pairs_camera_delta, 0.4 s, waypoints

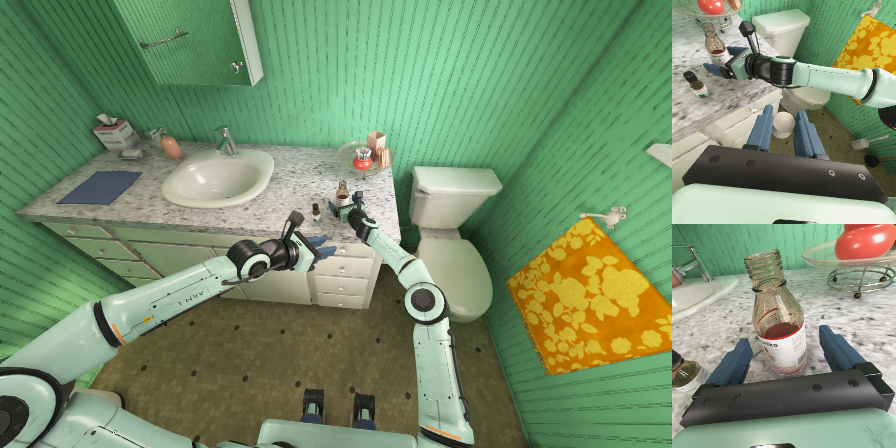R 27 -92 923, -35 -50 79, 93 -27 24, 94. L -26 60 605, 64 -5 77, 65 57 -50, 31. Camera 672, 0 -66 -75

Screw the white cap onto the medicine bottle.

R: position x=-3 y=-9 z=+2 rotation rx=+0.2 ry=+0.2 rz=+0.1 | L: position x=+0 y=+0 z=+0 rotation rx=+0.0 ry=+0.0 rz=-0.2 grip=-10
